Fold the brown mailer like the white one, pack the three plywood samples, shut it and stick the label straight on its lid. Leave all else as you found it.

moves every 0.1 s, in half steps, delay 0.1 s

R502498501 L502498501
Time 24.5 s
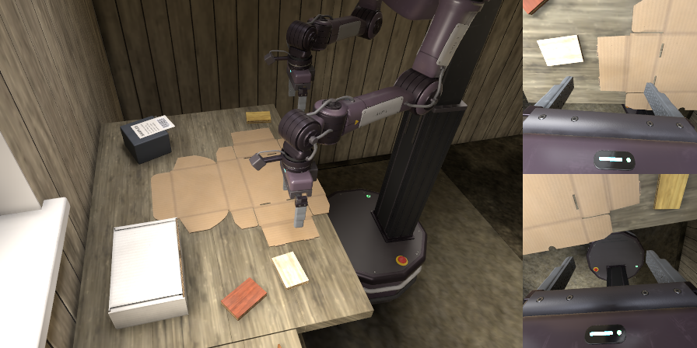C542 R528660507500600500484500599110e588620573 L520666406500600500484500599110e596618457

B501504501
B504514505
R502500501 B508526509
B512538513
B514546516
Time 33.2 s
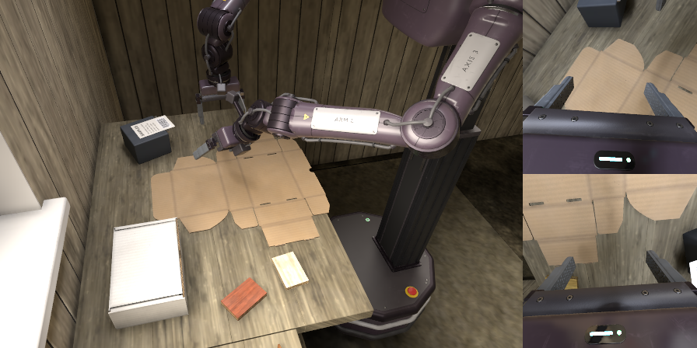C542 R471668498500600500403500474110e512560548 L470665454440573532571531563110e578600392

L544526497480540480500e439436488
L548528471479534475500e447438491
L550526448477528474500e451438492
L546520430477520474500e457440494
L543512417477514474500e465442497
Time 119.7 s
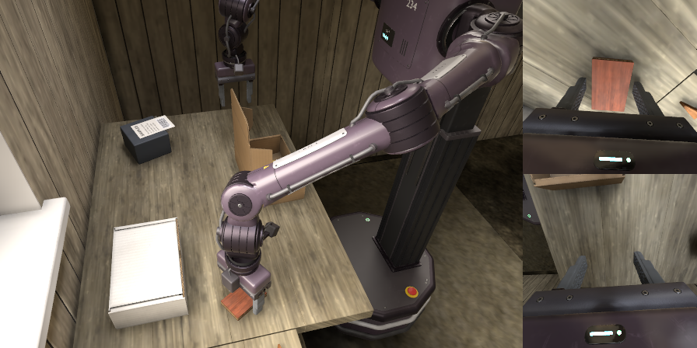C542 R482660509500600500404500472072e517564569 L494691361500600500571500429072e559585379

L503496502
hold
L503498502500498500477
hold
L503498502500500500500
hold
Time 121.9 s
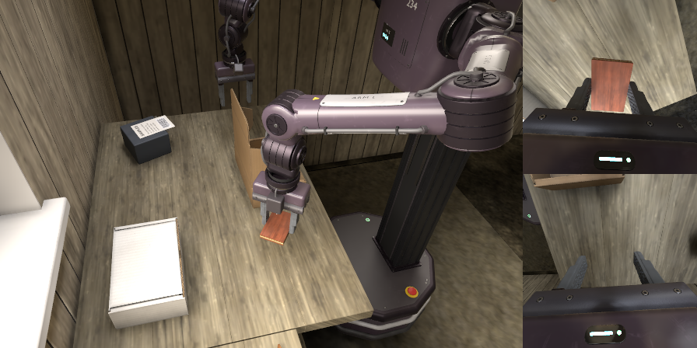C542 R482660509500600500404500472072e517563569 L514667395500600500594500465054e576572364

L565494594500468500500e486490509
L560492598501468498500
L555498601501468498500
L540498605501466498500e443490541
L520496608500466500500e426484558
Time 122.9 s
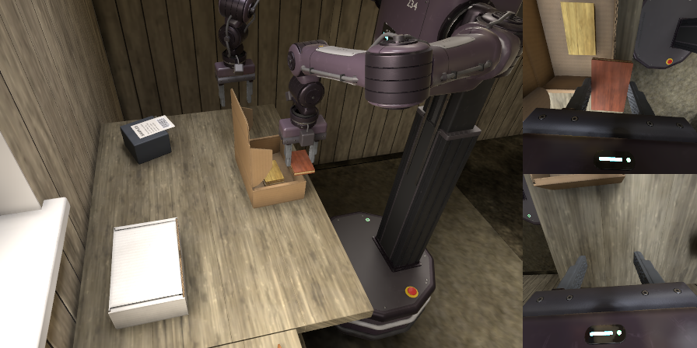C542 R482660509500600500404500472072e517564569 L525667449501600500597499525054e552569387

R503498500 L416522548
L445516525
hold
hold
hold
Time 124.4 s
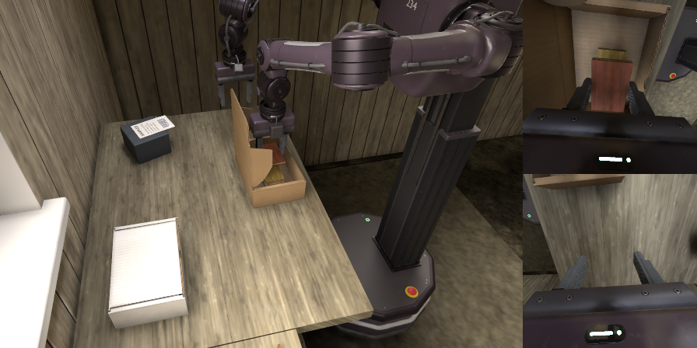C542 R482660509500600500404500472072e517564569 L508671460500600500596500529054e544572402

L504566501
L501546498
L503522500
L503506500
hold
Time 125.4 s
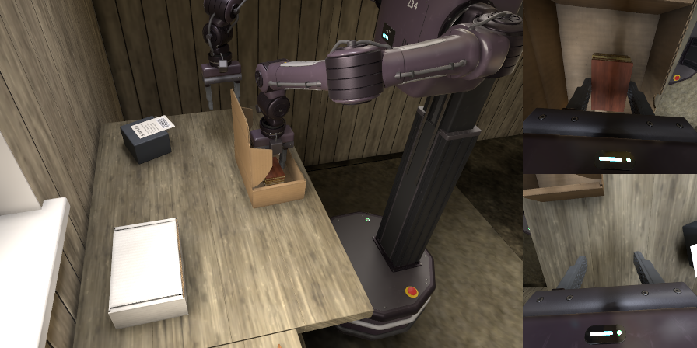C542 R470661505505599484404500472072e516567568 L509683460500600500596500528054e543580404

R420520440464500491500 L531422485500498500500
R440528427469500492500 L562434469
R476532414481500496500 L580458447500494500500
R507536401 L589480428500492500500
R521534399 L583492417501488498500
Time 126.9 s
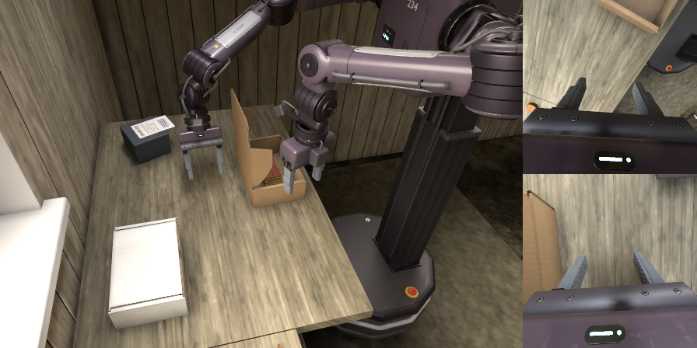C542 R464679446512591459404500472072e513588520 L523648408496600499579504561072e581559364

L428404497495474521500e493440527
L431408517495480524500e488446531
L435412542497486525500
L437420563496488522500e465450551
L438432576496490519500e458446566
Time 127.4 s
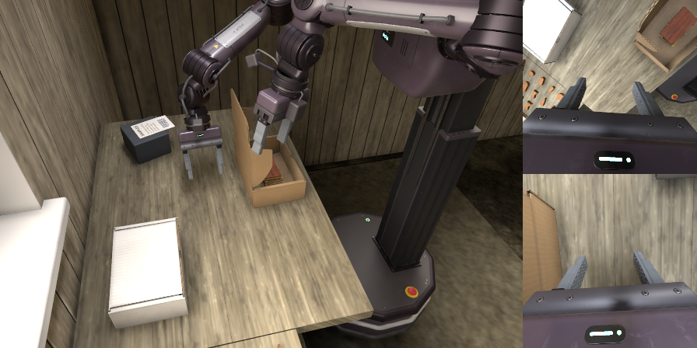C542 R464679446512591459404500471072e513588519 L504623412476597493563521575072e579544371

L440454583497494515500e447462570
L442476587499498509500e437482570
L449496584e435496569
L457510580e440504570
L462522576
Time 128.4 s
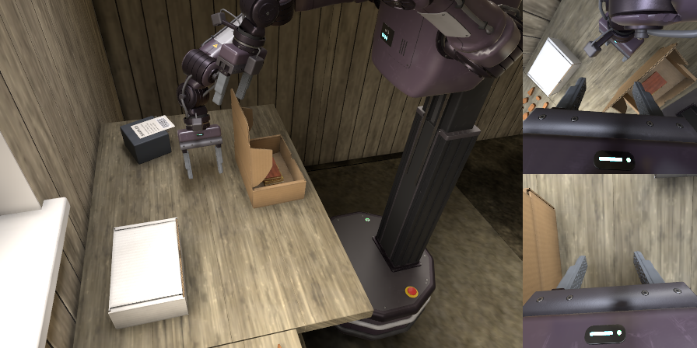C542 R464679446512590459404500471072e513588520 L482620447468594490558528577072e556537402

hold
hold
R506498502
R508498503 L503498502
hold
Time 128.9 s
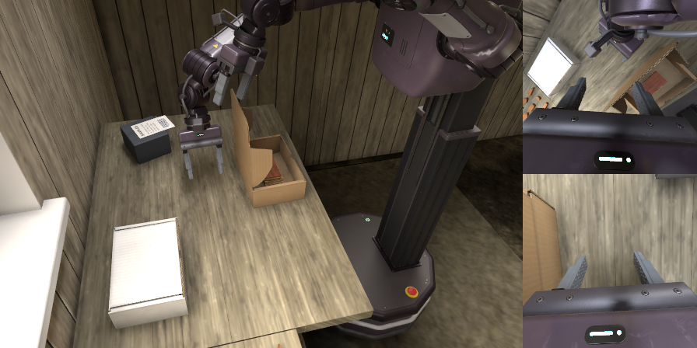C542 R465679446512590459404500471072e513588520 L482620446467594491558528577072e556537402

hold
hold
R503498502500500500538 L500510500500500500497
R505498504 L497522500
L500524503
R505498504 L506520502
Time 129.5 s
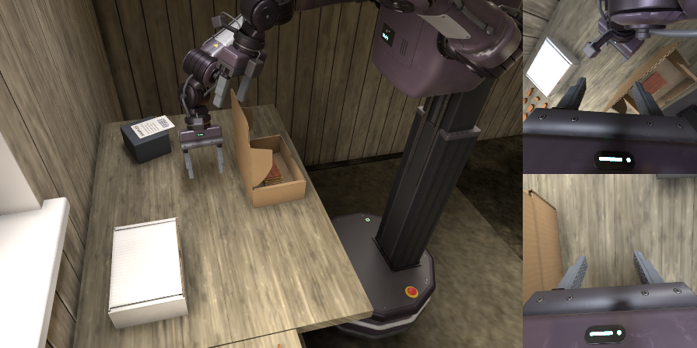C542 R465679446512590459404500471072e513587520 L482622447468594491558528577072e555538402

L515514503
R505500504 L523518506
L525520506
R505500504 L531522508e500502500
R509500504 L541526512498500499503e501500498
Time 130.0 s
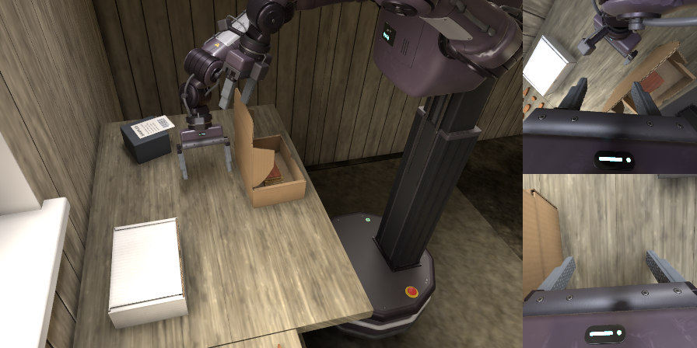C542 R465678446512590459404500471110e512588521 L486623448467594491558527577068e555539400

R517500507 L553530516498500499503
R527500510 L565542520497500500503
R535498513 L571554522
R531498512 L563562519
R524498508 L554562517497502498500e483520507
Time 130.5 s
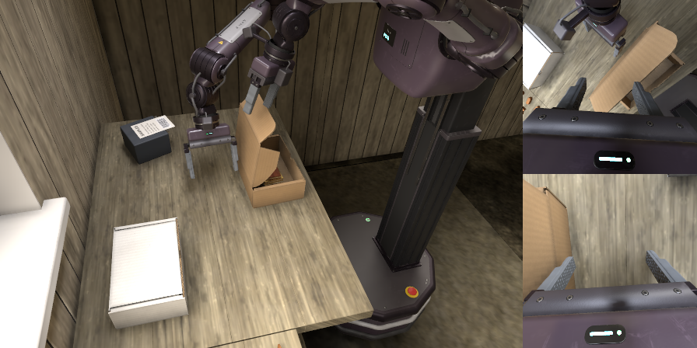C542 R471679448512591459404500471110e511587528 L501630452468594492558526577071e556540398

R516498505 L542564518495520489500e479520515
L527564517493538483500
L520560517492548477500
L515556516493552475500
L513556517496554478500
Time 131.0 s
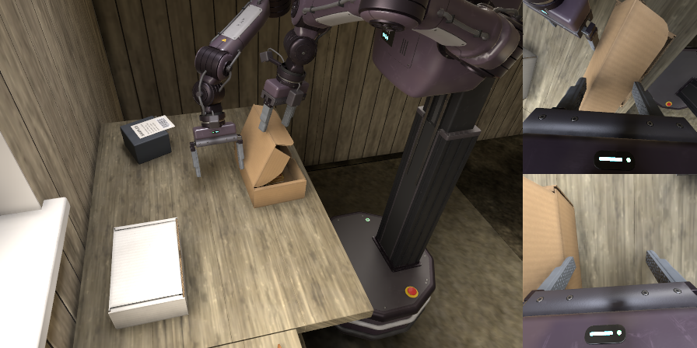C542 R474679449512590459404500471110e511587532 L510647457478597494578521559071e551546401

L508552516498552479500e480524525
L504532508499532487500e488512521
hold
hold
hold
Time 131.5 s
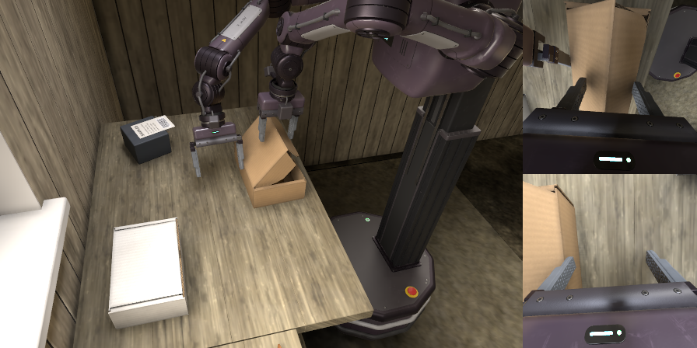C542 R474679449512590459404500471110e511587532 L512657460492600498596508528071e548550405

R504498501
L502502501
L504514501
L506528502
L503534502
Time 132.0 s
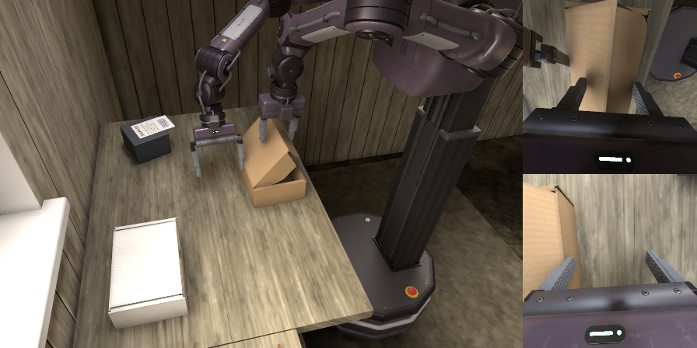C542 R474679449512590459404500471110e510587533 L512659460492600498595508529071e547551405

L502532501
L500528500499500504497
L500528500497500508500
L500526500497500508500
L500522500499500509500
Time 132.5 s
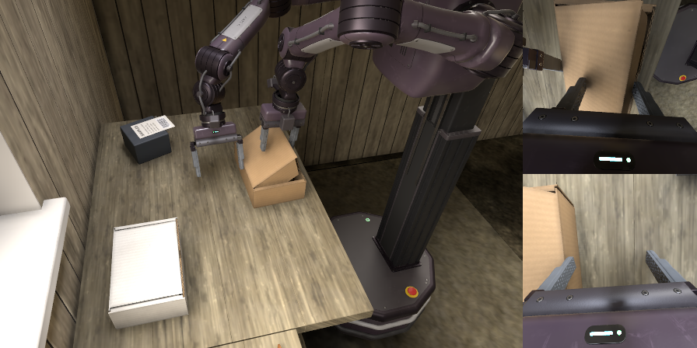C542 R474679449512590459404499471110e510587533 L512666461488599496595513528069e545555407

L503520500497500510500
L503518500497500510500
L504518501496500512500
L506516499496500512500
L504510501497500508500
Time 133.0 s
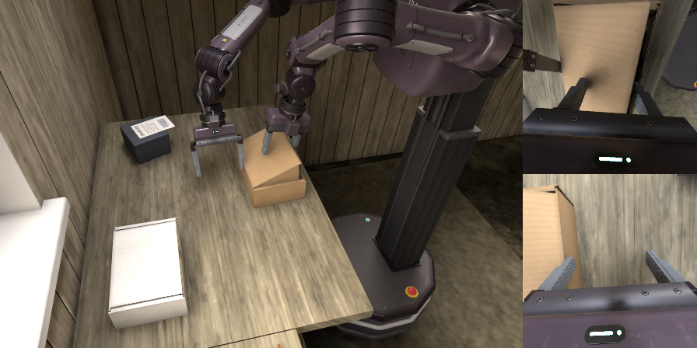C542 R474679449512590459404500471110e511587532 L513671461477597493593524528069e544557409

L503506500
hold
hold
L503502500501500496526
L507502500
L512502501e500498500
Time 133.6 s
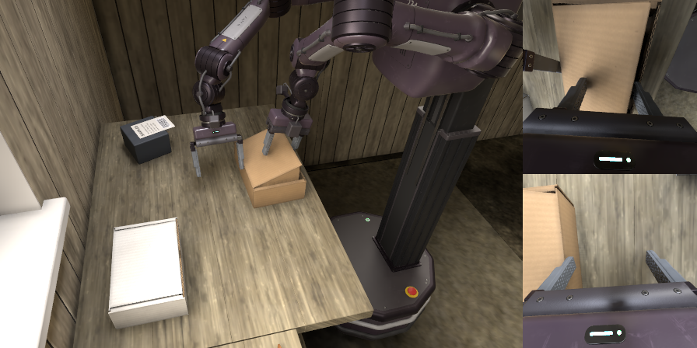C542 R474679449512590459404500471110e511587533 L513671461475596492592526527069e543558410

L515502503502498497500e500498500
L518500506501498496500
L521502505502500494500
L520510507503502492500
L521518505504500488500
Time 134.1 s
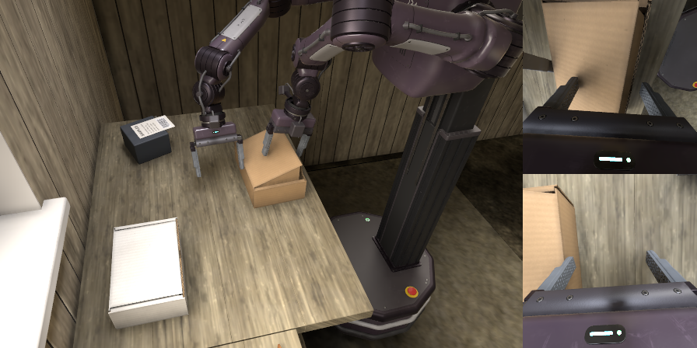C542 R474679449512590459404500471110e511587533 L516672462478597493593523528095e543558410

L515520503504500488500
L509520501503500490500
L507518500
L504514501
L504508501501500498500
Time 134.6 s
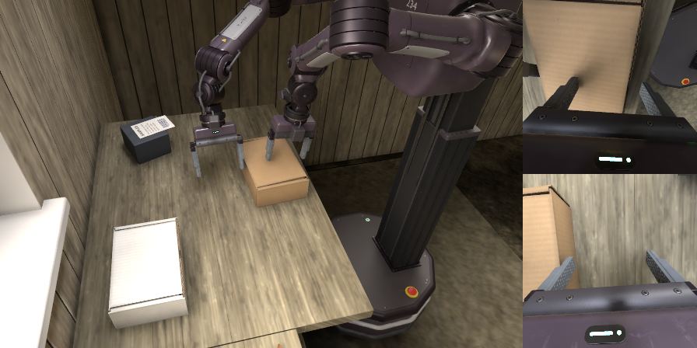C542 R474679449512590459404500471110e511587532 L519677463486599495595515529095e543561410

hold
hold
R488476523502500501460 L503474500501500498460
R475454548502500501460 L504448495501500498460
R473446564499500502460 L501444471501500496460e522460466
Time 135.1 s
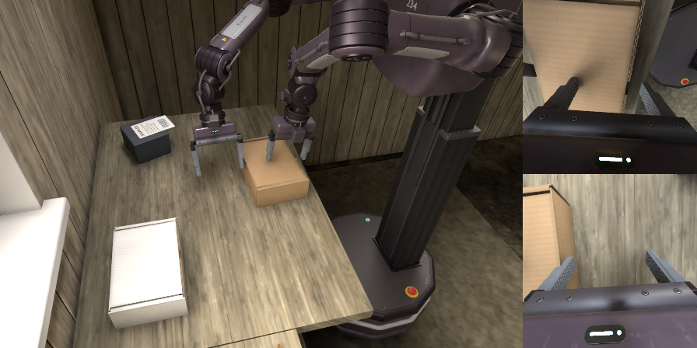C542 R473677451512591460404500471110e510586534 L519676463486599496595514529095e543561409

R480454572499500504500 L501458444500500493460e529466449
R483460584500500510500 L501474427503498492460e535478439
R488464595500500517460 L500484421504498491469
R492468603500498527460e526474610 L501490420503500490500
R494470604499496536460e539478617 L500492421503500490500
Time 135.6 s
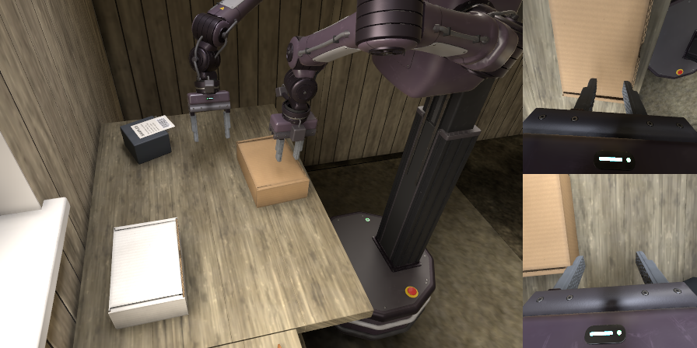C542 R467665473504591459404492472071e512578555 L519666448492600498595508530032e551553395

R492472603497498545460e555486619 L500496421501498491500
R491472587497498552500 L502498425503498492500e533522447
R490472527496496554500 L502498452e519522464
R487476466494498550500 Le503512490
R475486435493498547500 L500502497498500499500
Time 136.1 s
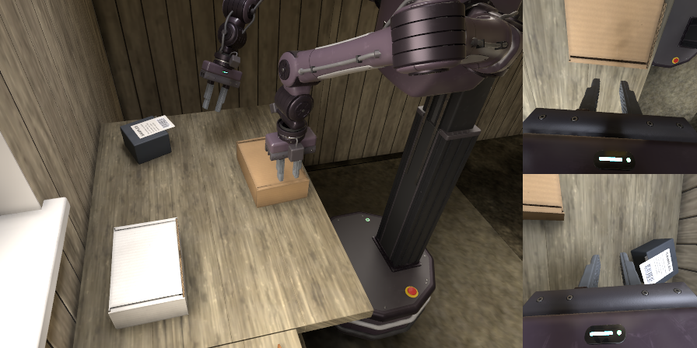C542 R464657495466584457418451470030e526574585 L519664429500600501595500531030e560554381

R461490437492498546500
R447502489490498545500 L502500501
R438514549489498546500
R436524582490498542500
R441530585491498536500
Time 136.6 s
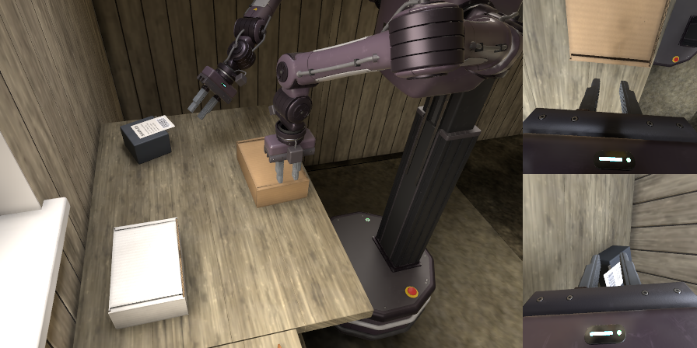C542 R451657489436559450447420474030e527581586 L518665428501600500595499531030e560555381

R450536572492498529500
R463542555492498524500
R472546539494498518500
R480546528495500514500e486534472
R491526516
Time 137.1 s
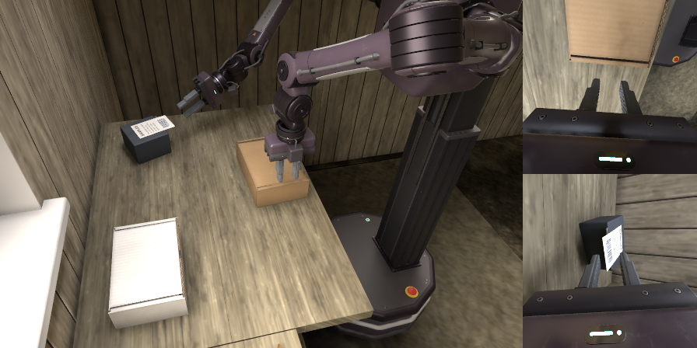C542 R439668507425538446469407479030e530591587 L518665429501600500595499531030e560555382

R499506504
L504498498
hold
hold
hold
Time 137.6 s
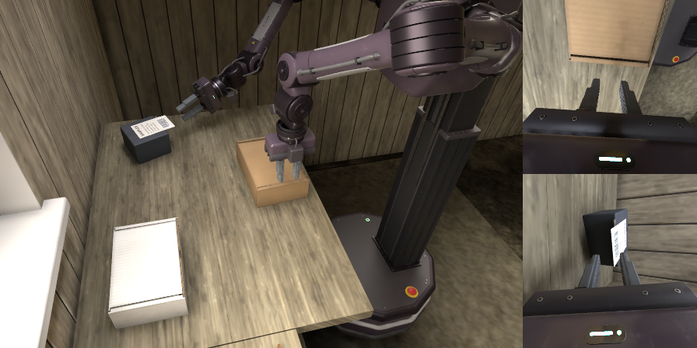C542 R437671509423534446472406480030e528593585 L519665429501600500595499531030e560555381

R501498498
R501498496
R501498496
hold
hold
R485496487
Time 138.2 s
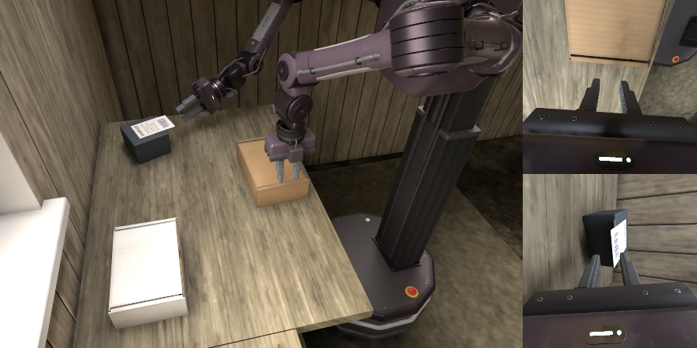C542 R437671509424534446472406480030e528594585 L519665429501600500595499531030e560555381

R469496475
R466498473
R472500477502500501500
R475496480
R480496483
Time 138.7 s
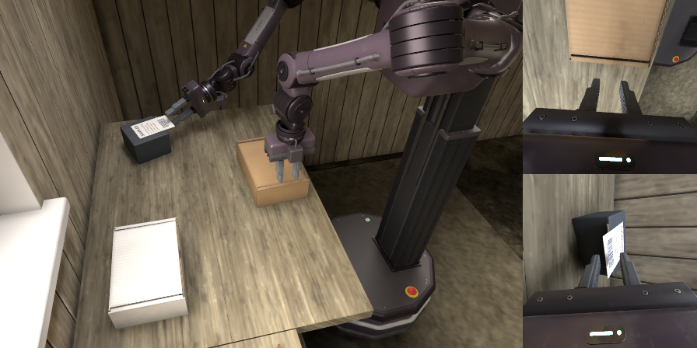C542 R429672503424534445472406480030e524596579 L518665429501600500595499531030e560555381

R490496490
hold
hold
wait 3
R502498501
hold
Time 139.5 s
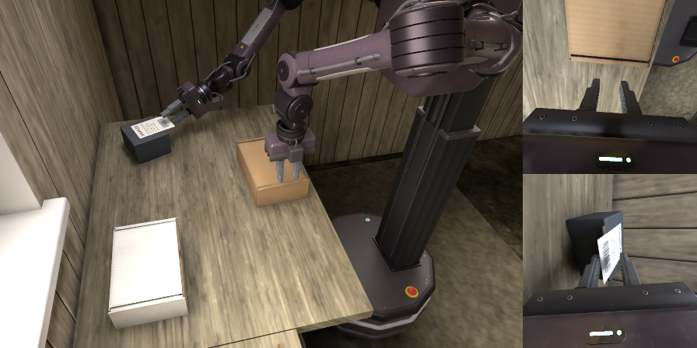C542 R427671501423534446472406480030e523596576 L519665429501600500595499531030e560555381

hold
hold
R503496500500500500470
hold
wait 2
R503498500
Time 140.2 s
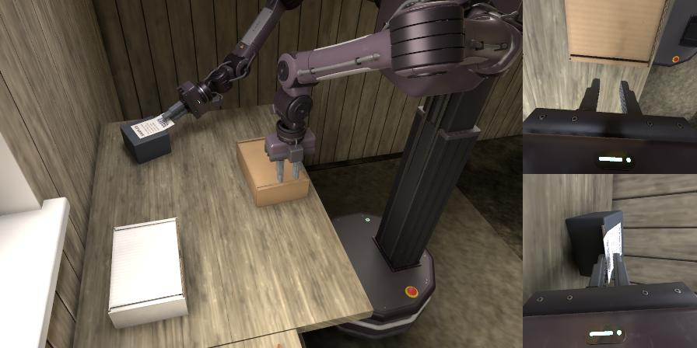C542 R426671502423534446472406480003e523596576 L519665429501600500595499531030e560555381

hold
R503488500
R504470501
R506452502
R510440503500498500500e505466521
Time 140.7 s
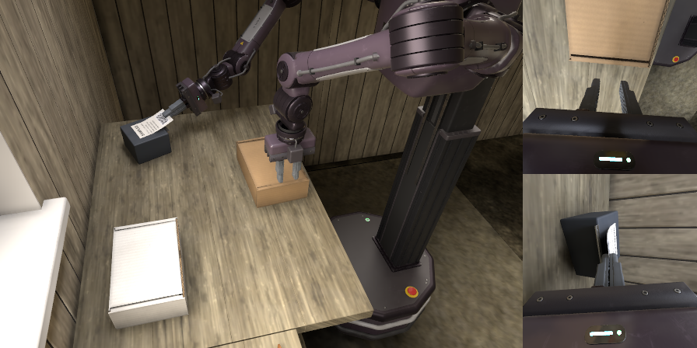C542 R427667502424535446472406480000e523595578 L518665429501600500595499531030e560555381

R516430499499494502500e510460527
R526428494500486500500e515462531
R552442476500472500500e519466531
R584462449500454500500
R607484434500442500500
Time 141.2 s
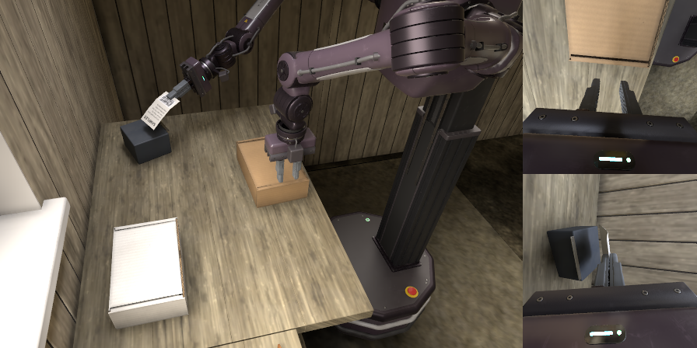C542 R436651498433534434476406476000e528585587 L519665429501600500595499531030e560555381

R614490432500440500500
R618496432500440500500
R619498438500442500500
R621502442500444500500
R622508447500448500500
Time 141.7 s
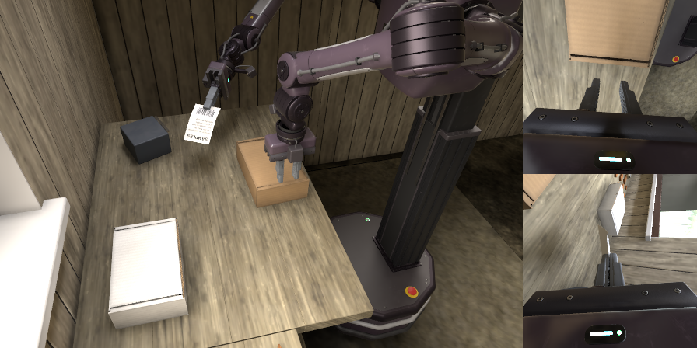C542 R466649481477534409492406467000e529582589 L519665429501600500595499531030e560555381

R621514452500450500500
R622520455500452500500
R619526458500456500500
R619528462500458500500e479516470
R590522474500468500500e483516473
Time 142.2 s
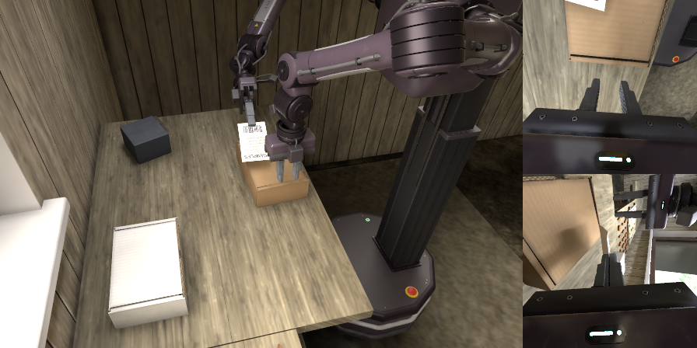C542 R498655468519534408507406467000e525582584 L519665429501600500595499531030e560555381

R544510487500484500500e488508482
R511502498e494502491
Re498504496
hold
hold
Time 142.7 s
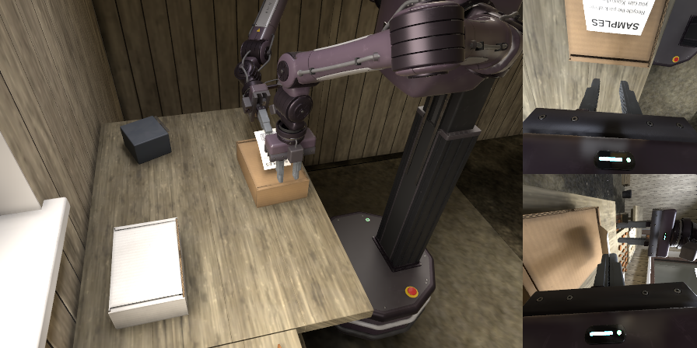C542 R507657466529534411511406467000e523584581 L519665429501600500595499531030e560555381

R515508452
R526520410500502500500
R522522429
R508518476
R500518503502502501500
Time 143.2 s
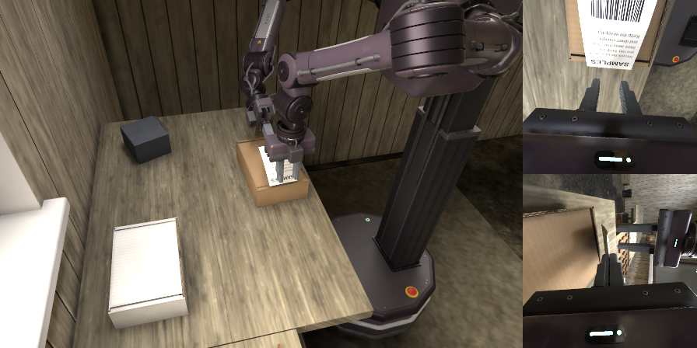C542 R510661453528534410510406467000e519589573 L518665428501600500595499531030e560555381

R496522519503500502500 L501498508
R484526560506500502500 L491500533
R472526593509500501500 L481502560
R476524574510500503500 L476504574e455508556
R491524533512500504500 L477510572e457510560
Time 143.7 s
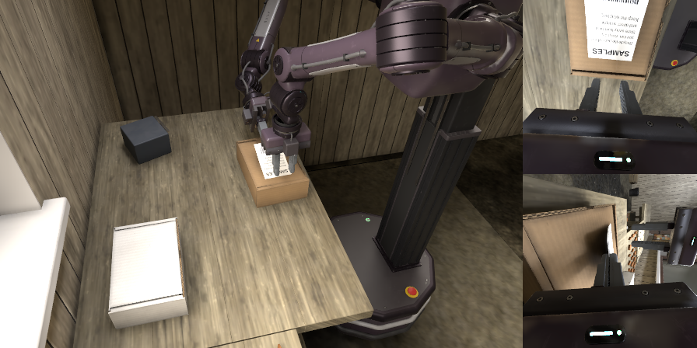C542 R506668467527540412511408462000e521588577 L516665437501600500595499531030e556556386

R500522507515500506500 L480524562500502503500
R501516498515500506500 L486538549
R502508497512500504500e498500496 L493536527
Re498502496 L499526509
L503522500
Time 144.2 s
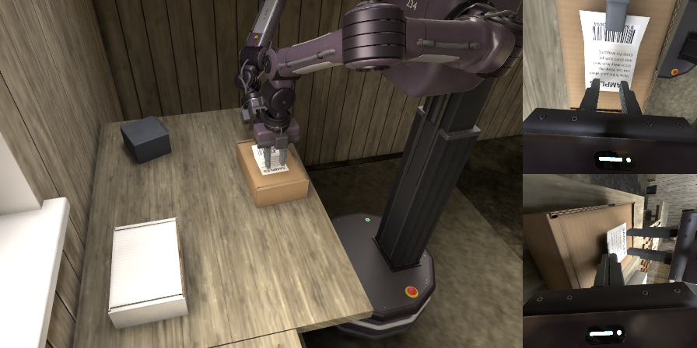C542 R505672469526550417515414452000e521586577 L511673451500600500595500530030e546562399

L504520498
L504512498
hold
hold
R503498500498500499510
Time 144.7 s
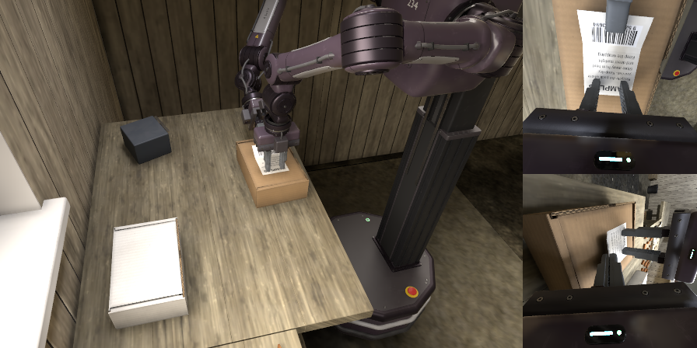C542 R505672469525551418515414452000e521586577 L511675451499600500595501530029e546564399

hold
hold
hold
hold
hold
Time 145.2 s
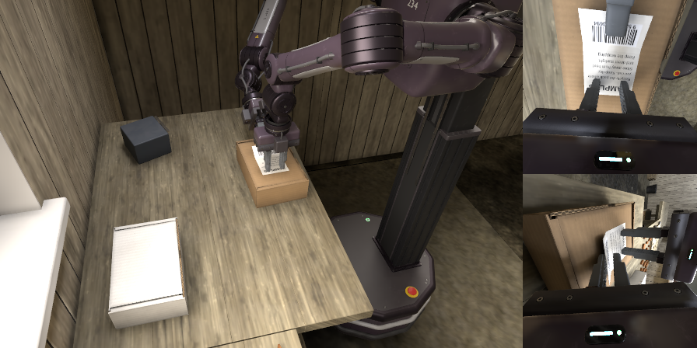C542 R505672469525550417515413452010e521586577 L511675451499600500595501530029e546564400

R500496503
R500490507
R495482516
R492476529
R487472542 L503502500
R482466556e526486539 L503486500
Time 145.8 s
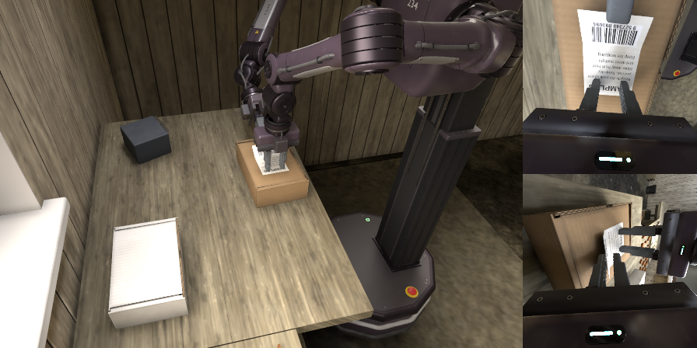C542 R504669473525550417515413452010e523584580 L511675451499600500595501530029e546564400

R479462566502498501500e531486542 L495480516
R478462571504498501500e531478535 L487486545
R480466572509500501500e527476532 L488502551
R479470574516500505500e527478527 L493520530
R477472572524498508500 L499522509
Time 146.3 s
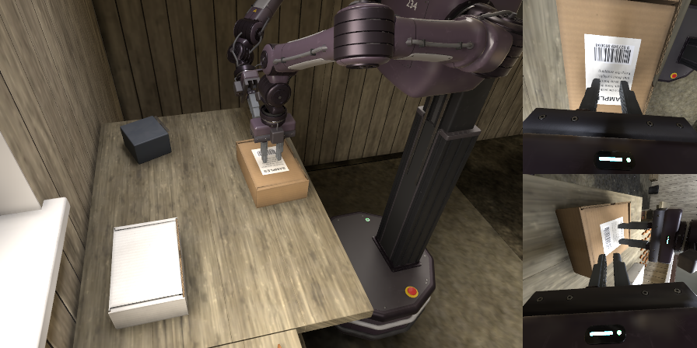C542 R498660491525553419516415449010e532578592 L509674458500600500596500530030e543564405

R476474571532498511500 L501512498
R482482556529498508500 L504498498
R492492529 L503478500
R498498506504500501500 L494468518
L486476547e488494543
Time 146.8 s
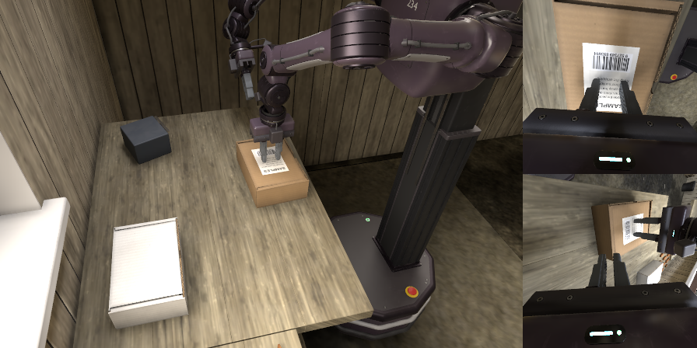C542 R493655507522570432521428433010e537572596 L508674460500600500596500530030e543564407

L487502552e484508553
L493530530
L500536507
L502520497
hold
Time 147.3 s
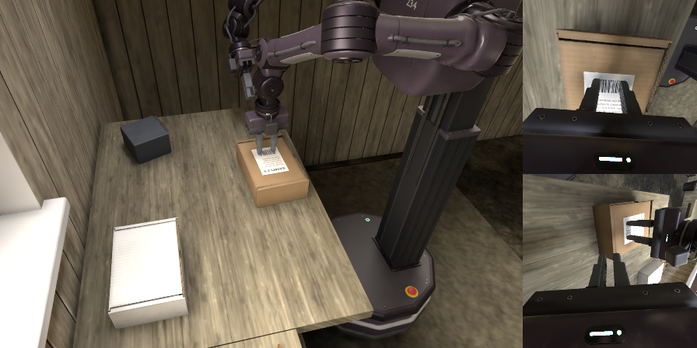C542 R493654508522570432521429433010e537572596 L505675469500600500595500530029e540567415

hold
hold
hold
R501500498
R501500496
hold
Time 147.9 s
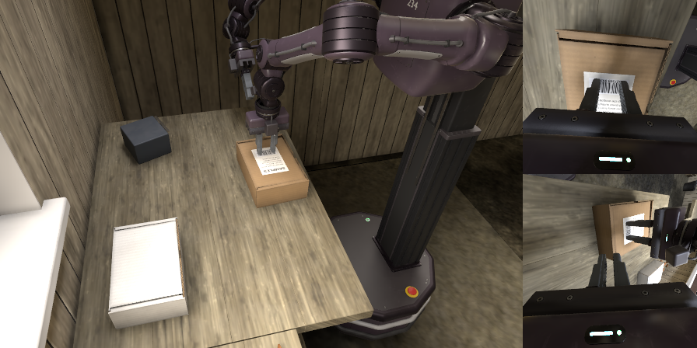C542 R493655507522570432521429433010e536572595 L505675469499600500595501530029e540567415

R500500497
hold
hold
R501498498500500500540 L504482495501500498540
R501498498500500500540 L504456491501500498540
